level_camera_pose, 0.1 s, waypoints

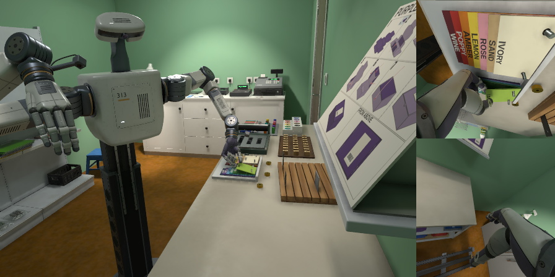R -330 176 596, 0 100 0, 64 0 -77, 96, tips 15 -12 123, 21 106 124, 4 106 125, -13 107 122, -28 104 102. L 121 502 1212, 28 28 -92, 47 -87 -13, 4, tips 16 -33 124, 17 -60 125, 6 -44 66, -10 -43 58, -22 -41 53. Base. Camera 559, -1 29 96, 100 5 0
R417544399500600500564500423096t500500500i500500500m500500500r500500500l500500500 L530626553528528408547413487004t500500500i500500500m500500500r500500500l500500500 B500500500

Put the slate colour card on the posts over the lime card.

R418544399 L528625554528528408547413487005t500501500i498499500m500499504r500502505l500501503
